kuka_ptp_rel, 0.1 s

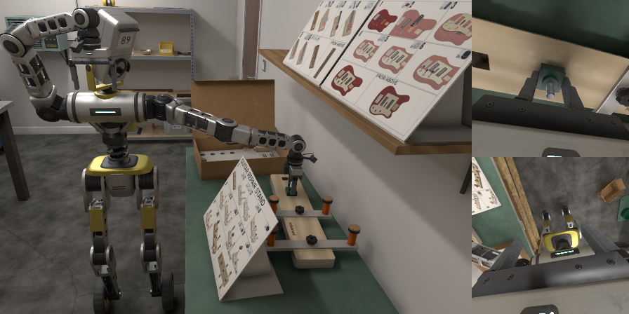R joints 157 6 -104 76 -25 102 -111, 278 22 512, 0 0 -100, 0 -100 0, 110. L joints 75 52 104 32 -88 -81 0, 252 753 67, 0 1 -100, 100 -8 0, 43. Torso joints 475. Base. Camera 1440 327 783, -90 14 -42, 13 99 4

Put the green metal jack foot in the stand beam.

L: PTP_REL {A1 -0.51, A2 0.12, A3 0.34, A4 -0.38, A5 0.17, A6 0.21, A7 0.18}
L: GRIP(33.3)
